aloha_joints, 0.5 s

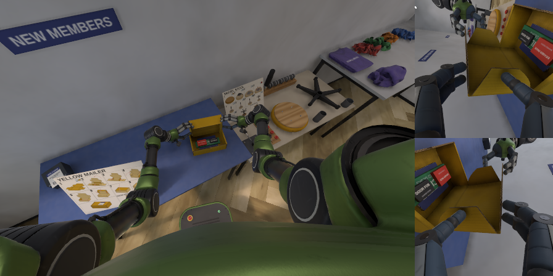R joints 23 24 57 36 -88 -99, 616 -227 206, 27 93 -24, 10 22 97, 59, tips 0 -39 145, 12 38 146, -12 37 147. L joints -5 13 74 34 -73 -70, 608 -9 207, 34 -91 -24, -11 22 -97, 56, tips 0 37 145, 12 -36 146, -12 -37 146. Torso joints 784. Base. Camera 100 -14 992, 48 -10 -87, -20 -98 0
[-0.090, 0.224, 1.288, 0.599, -1.279, -1.221, 0.45, 0.000, 0.037, 0.145, 0.012, -0.036, 0.146, -0.012, -0.037, 0.146, 0.394, 0.417, 1.002, 0.628, -1.533, -1.730, 0.47, 0.000, -0.039, 0.145, 0.012, 0.038, 0.146, -0.012, 0.037, 0.147, 0.784, 0.000, 0.000, 0.000]

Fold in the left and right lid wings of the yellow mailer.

[-0.090, 0.225, 1.286, 0.601, -1.281, -1.222, 0.48, 0.000, 0.039, 0.146, 0.012, -0.037, 0.146, -0.012, -0.037, 0.146, 0.393, 0.420, 1.000, 0.628, -1.537, -1.725, 0.45, 0.000, -0.037, 0.145, 0.012, 0.037, 0.146, -0.012, 0.037, 0.147, 0.784, 0.000, 0.000, 0.000]
